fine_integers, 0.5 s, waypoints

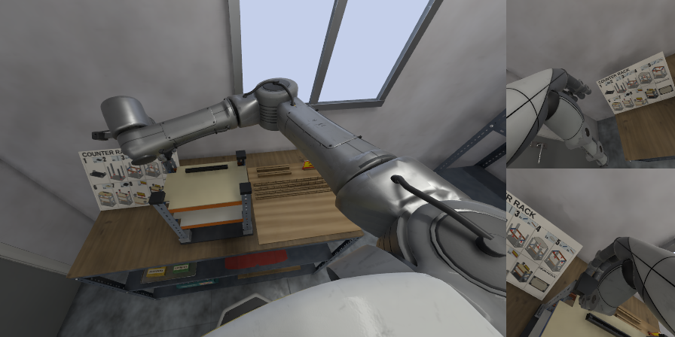R 657 87 1199, 1 0 -100, 97 -25 1, 32, tips 15 26 134, 25 75 135, 7 75 135, -11 69 131. L 537 443 1433, 0 0 -100, -100 0 0, 104, tips 9 10 133, 25 -112 135, 7 -113 135, -11 -113 131. Base. Head -23 47. Camera 130 -27 1600, 63 -27 -73, -39 -92 0
65728,8678,119891,24741,19195,134,3218,1459,2620,13383,2457,7456,13526,665,7459,13521,-1123,6946,13148,53674,44311,143311,22198,-22194,-13,10370,877,991,13309,2491,-11246,13485,652,-11257,13531,-1134,-11325,13128,0,0,0,-3975,8187

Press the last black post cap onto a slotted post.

65864,8902,118595,24848,19131,247,1756,1158,4213,12982,2398,6586,13299,675,6899,13394,-1124,6946,13151,53652,44229,143339,22192,-22192,-6,10370,877,991,13309,2491,-11246,13485,653,-11257,13531,-1134,-11325,13128,6,8,2,-4000,8197
